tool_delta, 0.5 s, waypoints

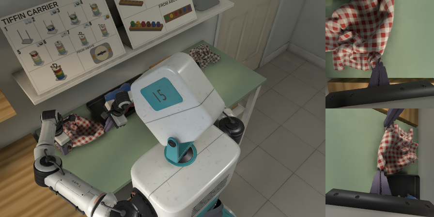R -273 1123 887, -41 91 10, -55 -33 77, 2. L -465 1148 766, -3 100 3, 74 4 -67, 2. Base. Camera 1942, 0 74 67, 100 0 0

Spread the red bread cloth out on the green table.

R498497491499495498498 L499509493509500501498 B500500500
